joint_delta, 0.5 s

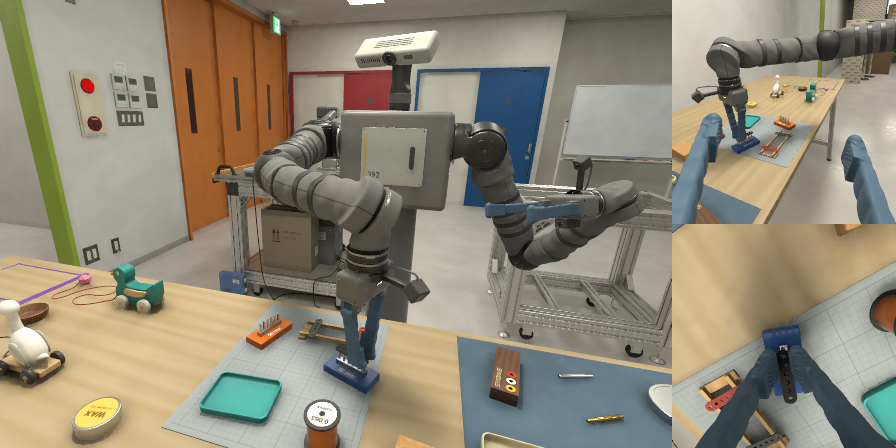R joints 81 0 -85 56 -135 109 -50, 615 44 53, 0 -1 -100, 94 -33 0, 12. L joints -13 24 49 134 -94 106 -89, 323 284 248, 44 -89 -7, -88 -42 -20, 124. Camera 1090 143 430, -91 -28 -30, -30 95 2

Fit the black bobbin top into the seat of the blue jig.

R491499507497488501497497
